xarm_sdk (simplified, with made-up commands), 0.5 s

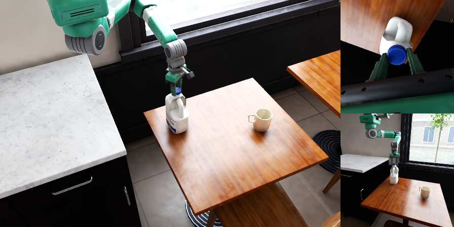R 334 -73 994, 0 0 -100, -81 -59 0, 41. Base. Camera -102 -1068 1969, 26 64 -72, 92 -40 -3
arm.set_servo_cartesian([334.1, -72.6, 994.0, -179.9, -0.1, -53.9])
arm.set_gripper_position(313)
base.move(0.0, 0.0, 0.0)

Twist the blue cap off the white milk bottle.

arm.set_servo_cartesian([333.5, -73.1, 981.4, -179.9, -0.1, -46.6])
arm.set_gripper_position(236)
base.move(-0.1, 0.0, 0.0)
